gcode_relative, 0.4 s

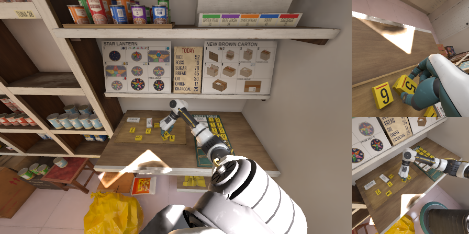R 476 -395 60, 18 0 -98, 14 99 2, 17, tips 15 25 124, 15 69 125, 6 45 62, -10 42 56, -22 42 50. Base. Head -45 40. Camera 52 -66 660, 54 -54 -65, -71 -71 0

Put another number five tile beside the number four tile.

G91 G1 X0.1 Y-0.3 Z0.1 A0.1 B0.0 C0.6 S1.8
M100 (base) 0.3 -0.4 -0.7
